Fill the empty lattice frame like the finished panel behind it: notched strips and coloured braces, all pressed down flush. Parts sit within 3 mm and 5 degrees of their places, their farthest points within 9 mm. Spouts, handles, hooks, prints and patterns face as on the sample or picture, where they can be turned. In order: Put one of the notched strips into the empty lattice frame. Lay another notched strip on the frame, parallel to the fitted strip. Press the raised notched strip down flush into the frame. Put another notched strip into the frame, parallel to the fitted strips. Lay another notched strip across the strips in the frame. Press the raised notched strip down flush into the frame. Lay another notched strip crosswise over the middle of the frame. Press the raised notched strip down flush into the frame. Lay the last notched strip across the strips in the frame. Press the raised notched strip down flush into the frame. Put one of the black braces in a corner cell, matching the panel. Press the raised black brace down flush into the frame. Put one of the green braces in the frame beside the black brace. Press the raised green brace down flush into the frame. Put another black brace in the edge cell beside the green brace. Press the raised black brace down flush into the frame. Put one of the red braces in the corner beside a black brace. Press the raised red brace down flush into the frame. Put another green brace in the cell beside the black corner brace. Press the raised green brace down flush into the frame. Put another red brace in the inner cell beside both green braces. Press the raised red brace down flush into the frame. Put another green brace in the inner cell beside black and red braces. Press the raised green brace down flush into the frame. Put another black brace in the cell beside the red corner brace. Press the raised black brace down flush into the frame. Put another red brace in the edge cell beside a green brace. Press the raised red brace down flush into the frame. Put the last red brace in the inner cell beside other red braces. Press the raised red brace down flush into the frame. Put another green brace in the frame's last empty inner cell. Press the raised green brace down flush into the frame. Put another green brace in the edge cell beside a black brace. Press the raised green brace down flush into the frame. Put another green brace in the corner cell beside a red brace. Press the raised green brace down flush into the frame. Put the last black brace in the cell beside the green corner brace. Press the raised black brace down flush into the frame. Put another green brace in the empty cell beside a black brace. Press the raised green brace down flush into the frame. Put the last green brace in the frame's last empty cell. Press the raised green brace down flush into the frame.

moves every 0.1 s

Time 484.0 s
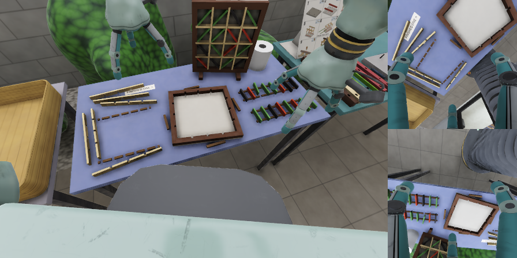C557 R564580320500600500400500507142t500418647i571541647m429541647e624542291 L462570355500600500600500493142t500582647i571459647m429459647e403522318

R499499499t500501500i499500500m501500500 L499499499t500499500i499500500m501501500
Rt500509500i492496500m508496500 L499499499500499500500t500491500i492505500m508505500
Rt500512500i490494500m510494500 L497499500500498500500t500488500i490506500m510506500
Rt500511500i491494500m509494500 L495500502500494500500t500489500i490506500m510505500
Rt500508499i491495499m509495499 L491501504500491500500t500492500i491505500m509505500
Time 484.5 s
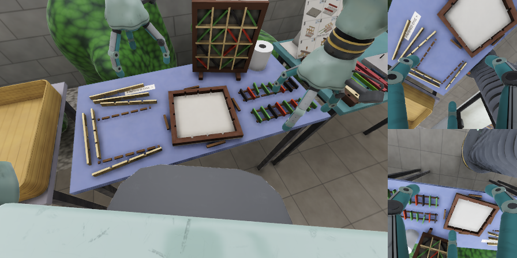C557 R564580320500600500400500507125t500430647i561535647m439535647e624542292 L462570355500600500600500495125t500571647i561465647m439465647e403522318

Rt500506500i491495500m509495500 L489503505500488500500t500494500i490506500m510505500
Rt500505500i491495500m509495500 L487504506500486500500t500495500i490506500m510506500
Rt500506500i490494500m510494500 L486506507500485500500t500495500i490505500m509506500
Rt500507500i490494500m510494500 L486507507500484500500t500493500i490506500m510506500
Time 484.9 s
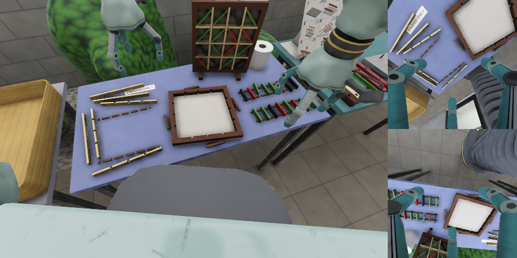C557 R564580320500600500400500507104t500437647i551529647m449529647e624542292 L458571357500600500600500510103t500563647i550471647m450471647e401524318

Rt500508500i490494500m510494500 L486509507501484500500t500492500i490506500m510506500
Rt500508500i490494500m510494500 L486510507501485500500t500492500i490506500m510506500
Rt500508500i490494500m510494500 L486512507501485500500t500492500i490506500m510506500
Rt500508500i490494500m510494500 L486513507500485500500t500491500i490506500m511506500
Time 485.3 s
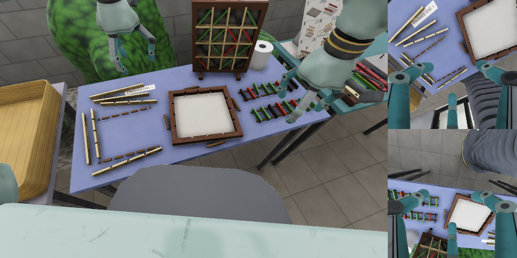C557 R564580320500600500400500507079t500447647i539522647m461522647e624542292 L454575360500600500596500527079t500554647i538478647m461478647e398527317

Rt500508500i489494500m511494500 L486513507500484500500t500491500i489506500m511506500
Rt500511500i489494500m511494500 L487514507500484500500t500489500i489506500m511506500
Rt500512500i489494500m511494500 L487515507500484500500t500488500i489506500m511506500
Rt500512500i489494500m511494500 L487516507500485500500t500488500i489506500m511506500
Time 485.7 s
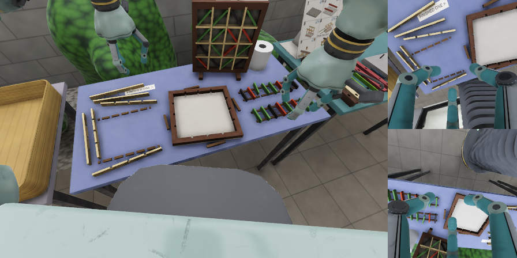C557 R564580320500600500400500507052t500459647i526515647m474515647e624542292 L449580363500600500590500544052t500541647i526485647m474485647e396530317

Rt500512500i489494500m511494500 L486517507500485500500t500487500i490506500m510506500
Rt500513500i495497500m505497500 L486518507500485500500t500487499i495503499m505503499
Rt500513500i496497500m504497500 L486519507500485500500t500487499i496503499m504502499
Ri498499499m502499499 L486520507500484500500t500498499i497502499m503502499
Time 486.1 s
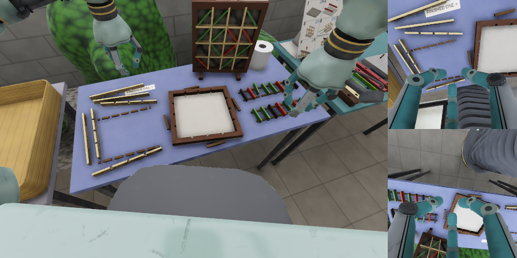C557 R564580320500600500400500507029t500474647i518510647m482510647e624542292 L445586365500600499581500559028t500525646i518490647m482490646e394535317

Rt500506497i489493495m511493495 L486520508501484500500t500494497i488507495m512507495
Rt500504500i499499500m501499500 L486521507501484500500t500497500i499500500m501501500
Rt500506498i493496497m507496497 L487521507501485500500t500497501
Rt500512495i488493493m512493493 L487522507500485500500t500499502
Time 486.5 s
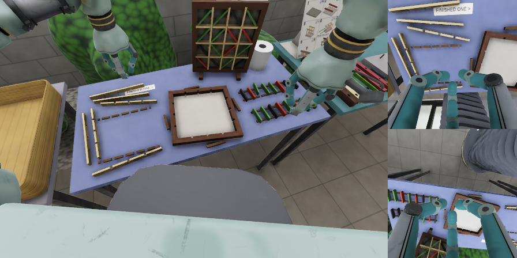C557 R564580320500600500400500507015t500482646i513507645m487507645e624542292 L440593368500600500569500572018t500521646i513492645m487493645e393540316

Rt500501500i500500499m500500499 L487523507500485500500t500500501i501500500m500499500
Rt500497502i507504503m493504503 L486524507500485500500t500491496i488507494m512507494
L486525507500485500500t500499499i501500500m500500501
Rt500497502 L486525507500484500500t500494498i495503498m505503498
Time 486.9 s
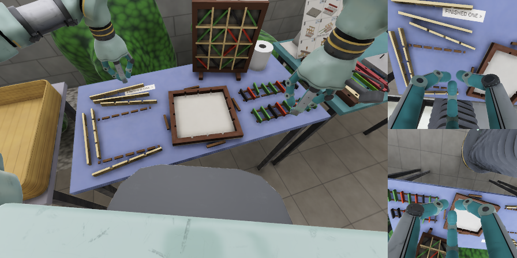C557 R564580320500600500400500507016t500483646i514507645m486507645e624542291 L436601371500600500556500583008t500516644i509495643m491495643e392545316

L486526507500484501500t500502502i507496503m493496503
L487526507500484501500
L487527507501485500500t500503502
L487528507501485500500
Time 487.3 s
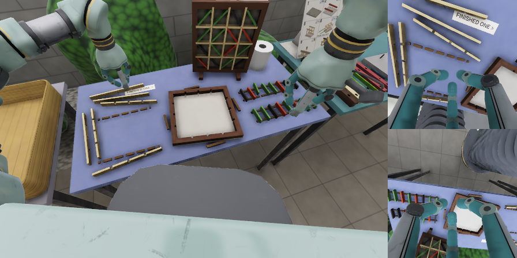C557 R564580320500600500400500507020t500482647i516509646m484509646e624542291 L432610374500600499540501592018t500518646i515491646m485492646e391550316

L486528507501485500500
L486529507500485500500
L487529507500484500500
L487530507500484500500
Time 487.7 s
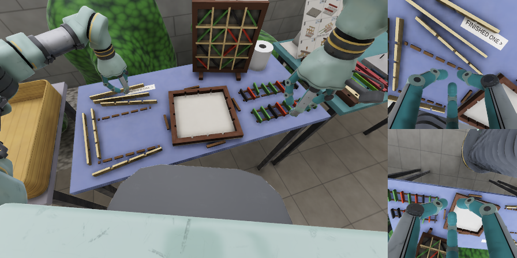C557 R564580320500600500400500507020t500482647i516509646m484509646e624542292 L427620377500600500524500597020t500518647i516491646m485491646e392556316

L487530507500484500500
L487531507500485500500
L487530507501485500500
L488528507501486500500
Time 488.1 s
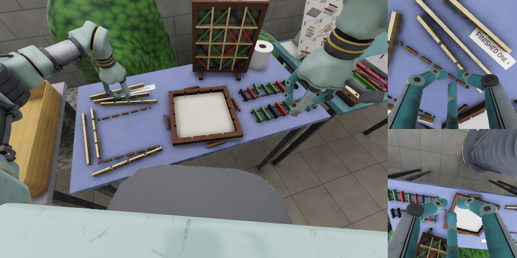C557 R564580320500600500400500507020t500482647i516509646m484509646e624542291 L423631379500600499506501600020t500518647i516491646m485491646e393562316

L489523506501488501500
L492516504500491501500
L495509502500494500500
L498503500500497500500
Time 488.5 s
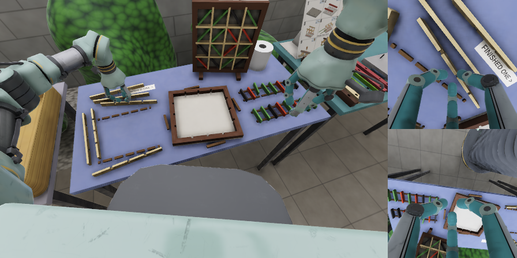C557 R564580320500600500400500507020t500482647i516509646m484509646e624542291 L420637381500600500494500600020t500518647i516491646m485491646e395566316

hold
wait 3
R501498498 L500498498
L500497498
hold
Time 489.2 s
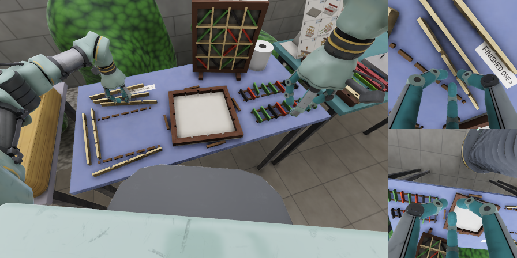C557 R564580320500600500400500507020t500482647i516509646m484509646e624542291 L420638381500600500493500600020t500518647i516491646m485491646e395567316

R500498498 L500497498
hold
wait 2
L500504499
L500510498
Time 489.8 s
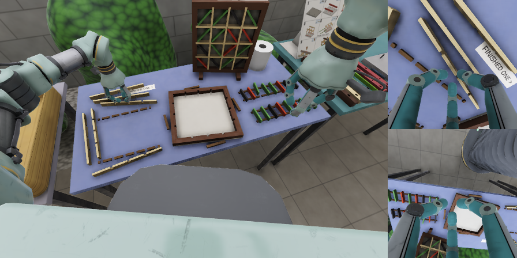C557 R564580320500600500400500507020t500482647i516509646m484509646e624542291 L420637381500600500493500600020t500518647i516491646m485491646e395566316

L501515498
L501516498
L501514499
L500510499
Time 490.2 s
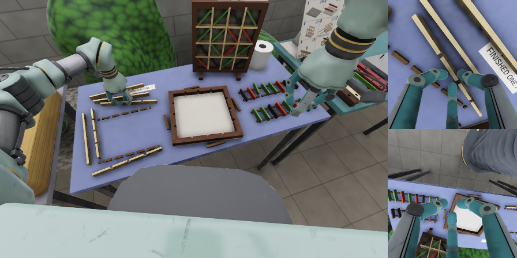C557 R564580320500600500400500507020t500482647i516509646m484509646e624542291 L420643381500600499493501600020t500518647i516491646m485491646e396569316

L500505499
hold
hold
Lt500495500i497501501m503502501
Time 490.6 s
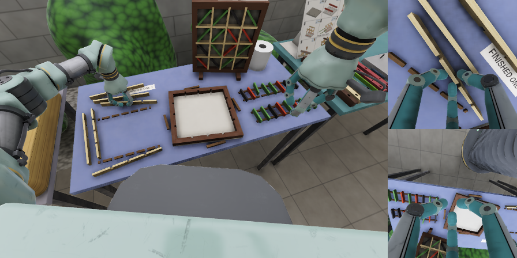C557 R564580320500600500400500507020t500482647i516509646m484509646e624542291 L420644381500600500493500600020t500518647i516491646m485491646e396570316

Li497502501
Lt500494500i496502500m504502500
Lt500495500i495503500m505503500
Lt500499500i495503500
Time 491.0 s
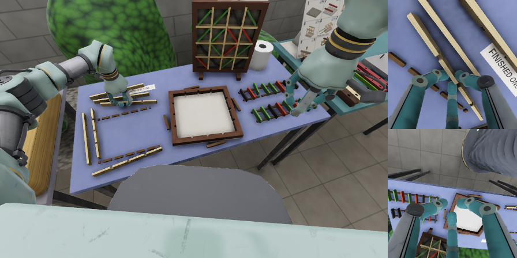C557 R564580320500600500400500507020t500482647i516509646m484509646e624542291 L420644381500600500493500600012t500513647i512492647m488493647e396570316

Li495503499m501501499
Lt500500499i494504499
Li494504499
hold
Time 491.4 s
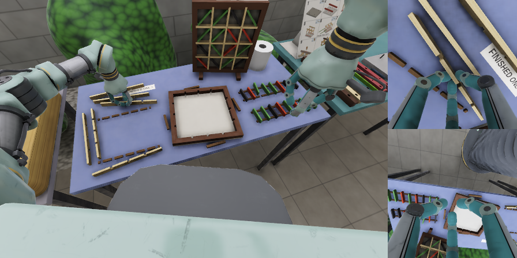C557 R564580320500600500400500507020t500482647i516509646m484509646e624542291 L420644381500600500493500600009t500515647i508494648m489493647e396570316

Lt500492497i493505496m507504497
Lt500482491i482512486m519511488
Lt500473483i473518474m529517477
Lt500472482i472520472m529518475
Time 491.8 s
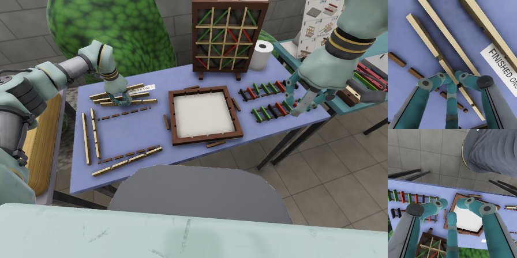C557 R564580320500600500400500507020t500482647i516509646m484509646e624542291 L420644381500600500493500600002t500512647i504495646m493495645e396570316

hold
Li472519472
hold
hold
L500492499
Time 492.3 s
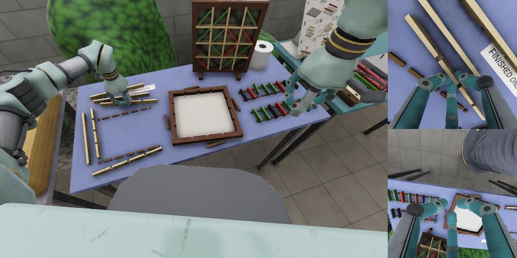C557 R564580320500600500400500507020t500482647i516509646m484509646e624542291 L420644381500600500493500600001t500512646i504495646m494495644e396570316

L501485499e501497501
L501474499
L504468498
L514468496501499500500
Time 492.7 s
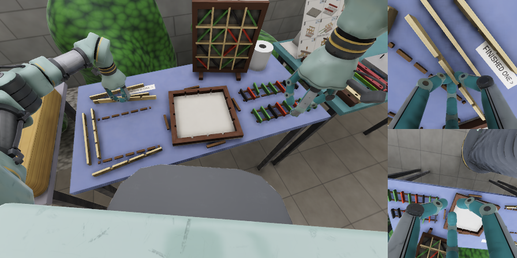C557 R564580320500600500400500507020t500482647i516509646m484509646e624542291 L421637381500600500493500600001t500512646i504495646m494495644e395568316

L527475494
L542484491
L555492489
L563496487
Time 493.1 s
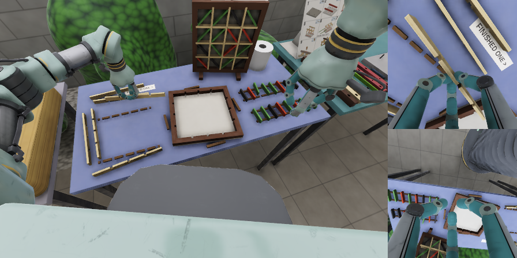C557 R564580320500600500400500507020t500482647i516509646m484509646e625542291 L434632379500600501492499600001t500512646i504495646m494495644e397565317

L567498486500499500500
L567499486501499500500
L567499486
L566499486
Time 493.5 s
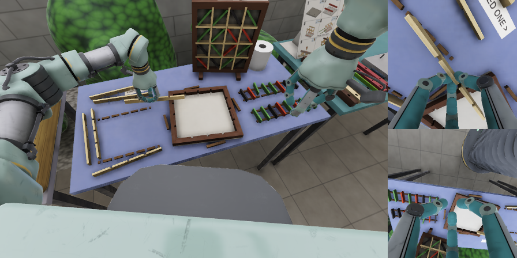C557 R564580320500600500400500507020t500482647i516509646m484509646e624542291 L456632375499600501491498600001t500512646i504495646m494495644e405567322

L567498486
L567499487501499499500
L567500487
L566502486e550510512
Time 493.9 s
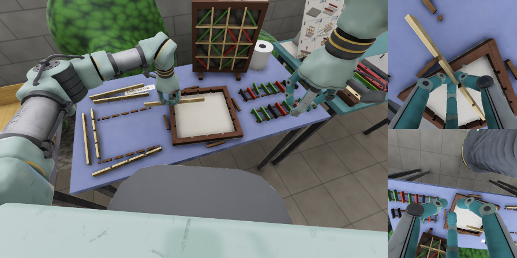C557 R564580320500600500400500507020t500482647i516509646m484509646e624542291 L478632371500600502491498600001t500512646i504495646m494495644e419569327

L566505486501499500500e553512509
L564508487
L559509488
L547508490
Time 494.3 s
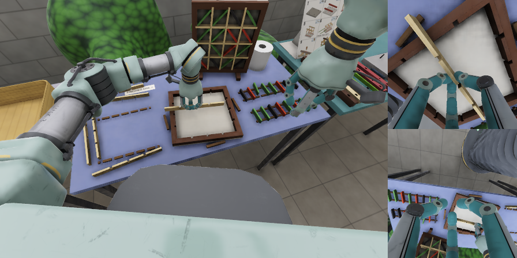C557 R564580320500600500400500507020t500482647i516509646m484509646e624542291 L498635367500600503490497599001t500512646i504495646m494495644e435572330

L533506492
L518503495
hold
hold
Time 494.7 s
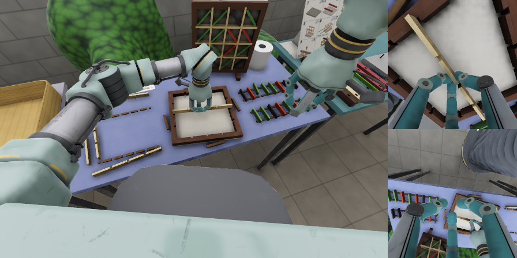C557 R564580320500600500400500507020t500482647i516509646m484509646e624542291 L505637365500600503490497599001t500512646i504495646m494495644e443573330

hold
hold
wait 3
L497499499
hold
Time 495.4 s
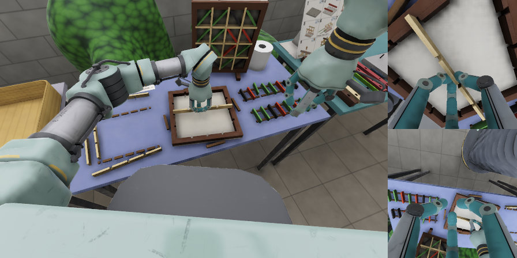C557 R564580320500600500400500507020t500482647i516509646m484509646e624542291 L505637365500600503490497599001t500512646i504495646m494495644e443573330

hold
hold
hold
L499500499501500500500
L499502499
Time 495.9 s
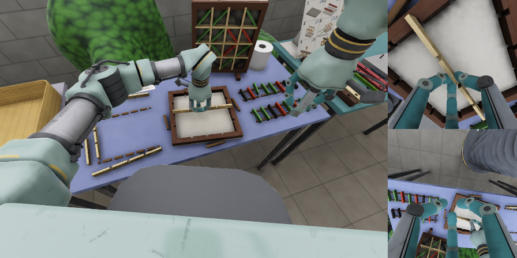C557 R564580320500600500400500507020t500482647i516509646m484509646e624542291 L505637365500600503490497599001t500512646i504495646m494495644e442574330

L499503499
L499503499
L499503499
L499503499
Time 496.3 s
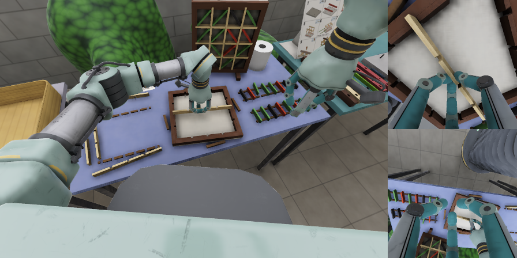C557 R564580320500600500400500507020t500482647i516509646m484509646e624542291 L505639365500600504490496599001t500512646i504495646m494495644e443575330

L499504499
L499503499
L499502499
L499501499
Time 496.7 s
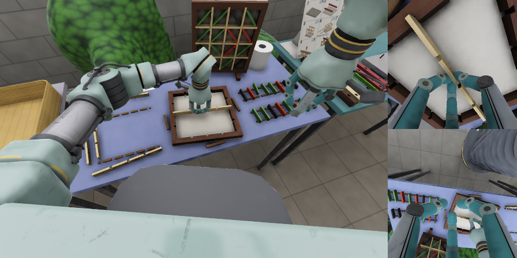C557 R564580320500600500400500507020t500482647i516509646m484509646e624542291 L505640365500600504490496599001t500512646i504495646m494495644e443575329

hold
hold
hold
L499502499
L499506499
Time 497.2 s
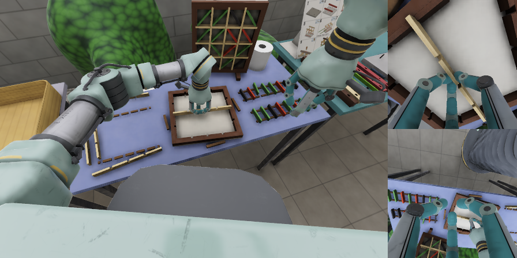C557 R564580320500600500400500507020t500482647i516509646m484509646e624542291 L505640366500600504490496599001t500512646i504495646m494495644e443576329

L499509499
L499510499
L499510499
L499509499
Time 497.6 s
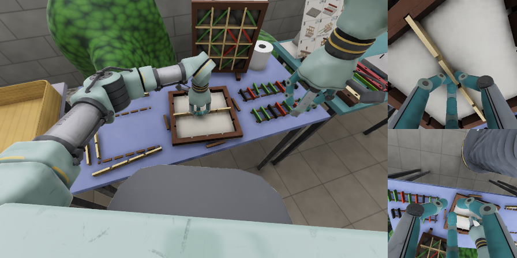C557 R564580320500600500400500507020t500482647i516509646m484509646e624542291 L505644366500600504490496599001t500512646i504495646m494495644e443577329

L499507499
L499507499
hold
hold
hold
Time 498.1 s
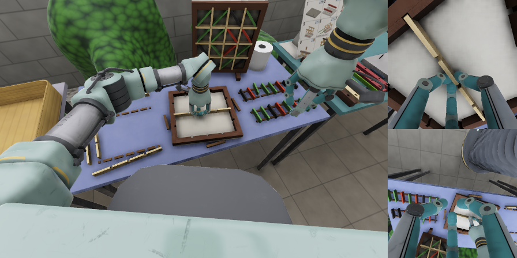C557 R564580320500600500400500507020t500482647i516509646m484509646e624542292 L505644366500600504490496599001t500511646i504494645m494495644e444578329

L499502499t500474483
L499499498t500480488i478516481m521514483
Lt500493497i492506495m508505496
L499499498t500501500i501500500m499500500
Lt500502500i501499500m498499500
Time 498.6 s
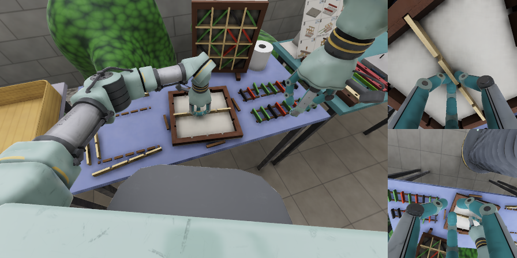C557 R564580320500600500400500507020t500482647i516509646m484509646e624542291 L505644366500600504490496599004t500513646i505494646m493494645e444578329

Lt500503499i502499499m497499499
Lt500503499i503499499m497498499
Lt500507500i509496500m494497501
Li511497501m493497502
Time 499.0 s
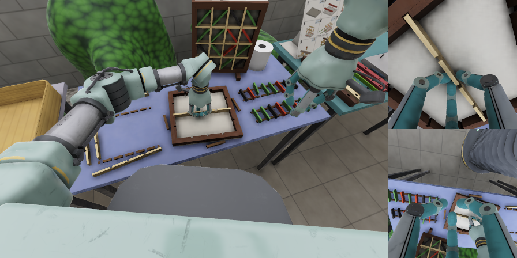C557 R564580320500600500400500507020t500482647i516509646m484509646e624542291 L505644365500600504490496599012t500517646i509492645m490492644e443578329

Lt500503501m494498502
Lm496499501
hold
hold
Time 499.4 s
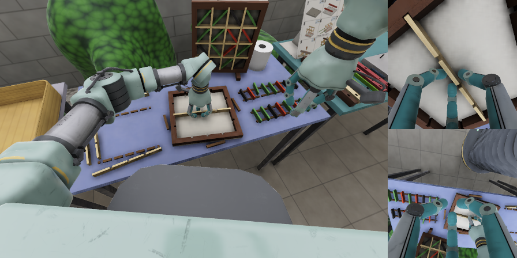C557 R564580320500600500400500507020t500482647i516509646m484509646e624542291 L505644365500600504490496599024t500520647i517490647m484490646e443578329

L499492499
L498485499500499500500m499500500
L493474495
L485468488500498500500t500499500
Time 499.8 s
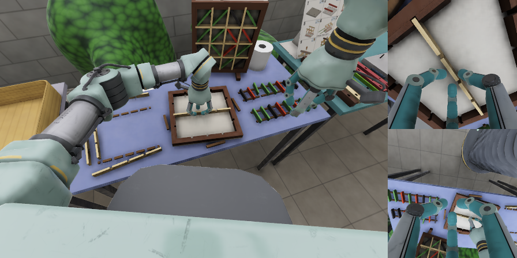C557 R564580320500600500400500507020t500482647i516509646m484509646e624542291 L504639365500600504489496599024t500520647i517490647m483490646e442576329

L472470477500497500500t500496498i495503498m504503498
L460477466499495500500t500498500i498501500m501501500
L450487458499493500500t500496498i495503498m505503498e443502490
L445493454499493500500t500493497i492505496m508505496e438507484
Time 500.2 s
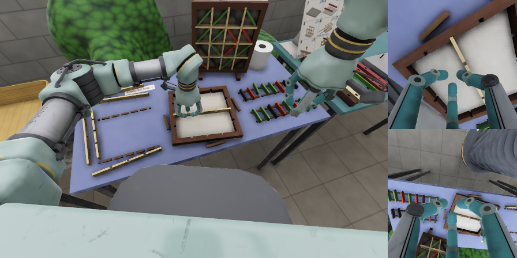C557 R564580320500600500400500507020t500482647i516509646m484509646e624542291 L491632355499600504484496599017t500517645i514492645m486492645e428572329

L442497452499492500500t500501501i501500501m499499501
L442498451498493500500t500503502
L442499451498492500500m495497503
L442499451498493500500
